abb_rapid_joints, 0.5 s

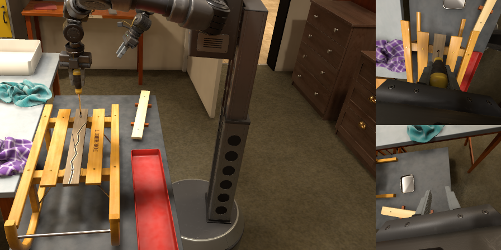R joints 81 64 -123 121 -18 -38 -77, 479 -340 995, 55 17 -82, 30 -95 1, 34. L joints 105 19 -127 94 -58 13 -103, 555 193 1083, 0 0 -100, -100 -6 0, 29. Torso joints 917. Base. Camera 179 1481 1744, -5 -84 -54, -100 0 8
T_ROB_R: MoveAbsJ [80.9,64.5,-122.7,121.4,-17.8,-38.2,-76.8], vmax, fine, tool0;
T_ROB_R: g_MoveTo 34.3;
T_ROB_L: MoveAbsJ [105.4,19.1,-126.5,93.6,-57.7,12.7,-103.4], vmax, fine, tool0;
T_ROB_L: g_MoveTo 28.8;
Set_torso [916.7];
Set_base [0.0,0.0,0.0];

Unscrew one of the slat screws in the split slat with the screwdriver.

T_ROB_R: MoveAbsJ [81.1,64.4,-122.7,121.4,-18.1,-38.1,-76.6], vmax, fine, tool0;
T_ROB_L: MoveAbsJ [102.5,20.0,-122.5,92.3,-61.4,10.7,-99.5], vmax, fine, tool0;
T_ROB_L: g_MoveTo 0.2;
Set_torso [915.9];
